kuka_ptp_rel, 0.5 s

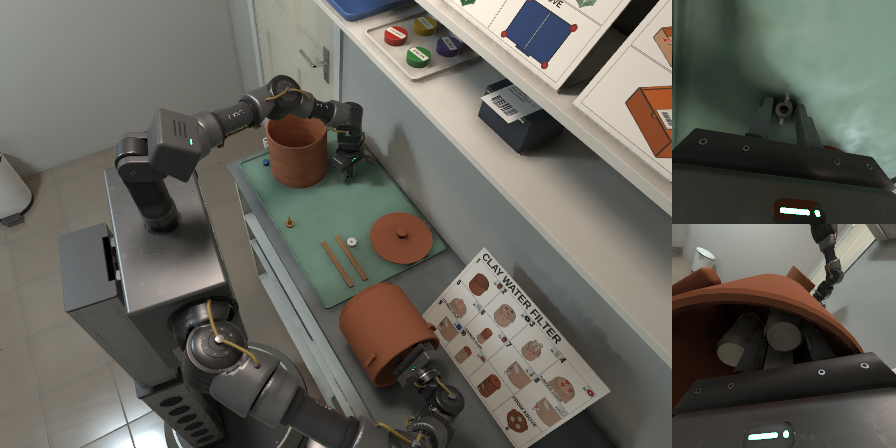R joints 71 50 -127 80 36 64 -157, 477 -226 152, -13 99 -6, 64 13 76, 51. L joints 83 29 -123 52 -56 17 -129, 619 407 19, 0 0 -100, -92 -38 0, 31. Torso joints 852. Base. Camera 145 -629 1317, 22 54 -81, 93 -37 1

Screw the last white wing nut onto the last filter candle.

R: GRIP(41.1)
L: PTP_REL {A1 0.39, A2 0.14, A3 0.17, A4 0.31, A5 -0.47, A6 -0.03, A7 0.46}
L: GRIP(0.0)
